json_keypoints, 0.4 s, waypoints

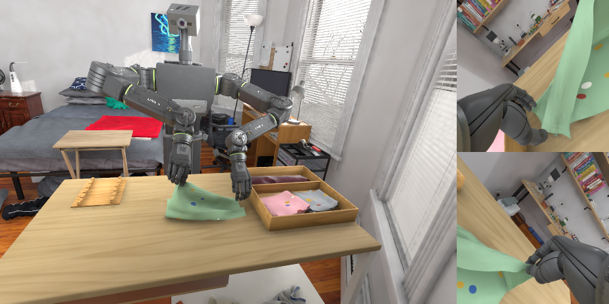R 586 -54 137, 5 -18 -98, 100 0 5, 0, tips 13 38 103, 19 46 107, 2 42 104, -11 39 102, -23 40 92. L 544 149 50, 3 1 -100, -100 0 -3, 42, tips 12 -12 104, 18 -67 106, 3 -67 105, -10 -67 102, -23 -68 92. Base. Camera 1226 -97 499, -89 26 -37, 25 96 8
{"right": {"points": [580.0, -32.9, 254.7, 575.8, -53.9, 136.2, 595.8, -53.9, 137.2], "thumb": [12.5, 38.4, 102.7], "index": [18.6, 46.1, 106.6], "middle": [1.5, 41.7, 103.8], "ring": [-10.8, 38.5, 102.0], "little": [-22.6, 40.2, 91.6]}, "left": {"points": [540.1, 148.4, 169.8, 513.0, 149.3, 48.8, 575.4, 149.1, 50.9], "thumb": [12.4, -11.6, 104.3], "index": [17.8, -66.5, 105.7], "middle": [3.4, -66.9, 105.3], "ring": [-10.3, -66.8, 102.2], "little": [-23.1, -68.4, 92.2]}, "base": [0.0, 0.0, 0.000]}

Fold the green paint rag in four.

{"right": {"points": [580.1, -32.9, 254.7, 575.9, -53.9, 136.2, 595.9, -53.8, 137.2], "thumb": [18.4, 72.0, 79.0], "index": [15.0, 19.0, 92.2], "middle": [4.1, 33.2, 99.2], "ring": [-10.8, 38.9, 102.0], "little": [-22.7, 40.6, 91.6]}, "left": {"points": [541.7, 139.8, 164.9, 514.4, 139.0, 43.9, 576.8, 142.3, 46.0], "thumb": [12.3, -10.9, 104.1], "index": [17.8, -66.4, 105.7], "middle": [3.4, -66.8, 105.4], "ring": [-10.7, -66.6, 102.6], "little": [-23.7, -67.6, 91.8]}, "base": [0.0, -0.2, 0.000]}
